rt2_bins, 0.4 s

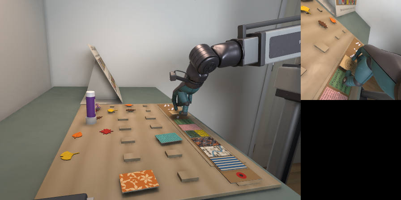R 543 -170 888, 0 4 -100, -15 -99 -4, 17, tips 17 22 105, 17 74 105, 7 33 76, -8 29 68, -17 31 61. Base. Camera 880 365 1100, -37 -89 -26, -93 36 5

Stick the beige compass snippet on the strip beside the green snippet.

0 127 125 126 129 128 127 250 128 128 128 128 128 128 128 128 128 128 128 128 128 128 128 128 128 128
